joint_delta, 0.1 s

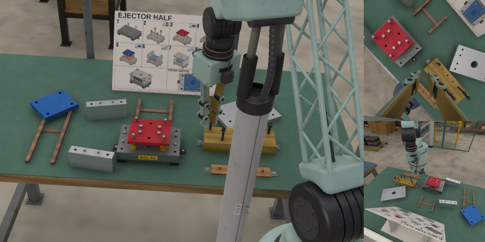R joints -23 28 128 2 23 -19, 558 232 142, 0 2 -100, 65 -76 -1, 24. Torso joints 163. Base. Camera -619 326 1069, 78 -1 -63, 3 -100 5

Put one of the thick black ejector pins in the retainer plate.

R552496515473494372500 B500500500
